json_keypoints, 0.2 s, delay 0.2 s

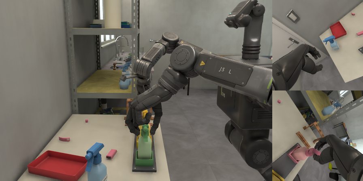R 424 -246 202, -25 -8 -97, 23 -97 2, 20, tips 14 29 124, 23 63 125, 7 65 125, -10 43 56, -22 41 51. L 429 329 291, 0 0 -100, -100 0 0, 27, tips 15 -26 125, 24 -68 126, 6 -68 125, -10 -41 66, -21 -39 59. Base. Camera 442 915 564, 2 -96 -26, -100 -2 0
{"right": {"points": [453.4, -237.1, 318.0, 419.3, -227.1, 201.7, 428.4, -265.6, 202.5], "thumb": [14.5, 29.5, 124.0], "index": [23.2, 63.0, 124.6], "middle": [6.5, 65.1, 125.0], "ring": [-10.0, 43.2, 55.8], "little": [-21.8, 41.4, 50.9]}, "left": {"points": [428.7, 328.6, 411.3, 405.5, 329.0, 291.2, 452.1, 329.2, 291.3], "thumb": [14.6, -26.3, 124.6], "index": [24.2, -67.8, 125.8], "middle": [6.3, -68.1, 125.2], "ring": [-9.8, -40.6, 66.0], "little": [-21.1, -38.7, 59.1]}, "base": [0.0, 0.0, 0.000]}

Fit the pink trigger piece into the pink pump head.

{"right": {"points": [453.8, -237.1, 331.5, 418.6, -222.2, 215.1, 430.0, -270.3, 216.0], "thumb": [14.5, 25.1, 124.0], "index": [23.2, 68.0, 124.6], "middle": [6.5, 69.4, 125.0], "ring": [-9.9, 40.6, 60.6], "little": [-20.9, 39.1, 56.1]}, "left": {"points": [428.1, 328.8, 411.2, 405.0, 329.2, 291.2, 451.7, 329.4, 291.3], "thumb": [14.6, -25.5, 124.6], "index": [24.2, -68.2, 125.6], "middle": [5.8, -68.0, 125.6], "ring": [-9.8, -40.5, 65.8], "little": [-20.7, -38.8, 58.9]}}
